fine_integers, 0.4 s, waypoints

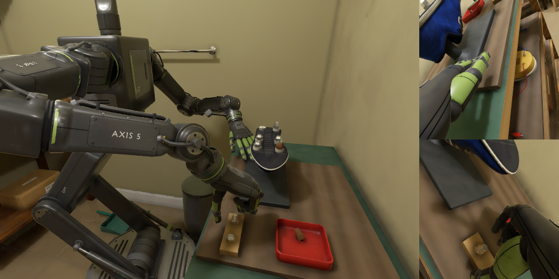R 399 -358 51, 1 1 -100, 95 30 1, 41, tips 15 4 124, 16 76 108, 6 44 75, -10 40 66, -22 39 60. L 430 38 -3, 5 -15 -99, -31 94 -16, 28, tips 56 -104 74, 27 -140 101, 5 -153 102, -18 -145 97, -40 -123 85. Base. Camera 364 -771 400, -5 92 -38, 100 5 -2
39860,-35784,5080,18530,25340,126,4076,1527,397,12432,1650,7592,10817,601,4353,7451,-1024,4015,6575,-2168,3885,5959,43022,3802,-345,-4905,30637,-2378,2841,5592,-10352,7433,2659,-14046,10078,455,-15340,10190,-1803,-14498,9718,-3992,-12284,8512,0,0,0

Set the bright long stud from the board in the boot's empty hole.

39685,-35875,2883,18430,25421,139,2288,1569,1895,10653,1694,6746,10763,661,4348,7520,-1036,3999,6607,-2139,3880,5969,42672,4134,-1586,-4883,30990,-1313,1335,5593,-10347,7438,2704,-14337,9698,620,-13049,12082,-1804,-14485,9733,-3998,-12272,8526,-1,2,1
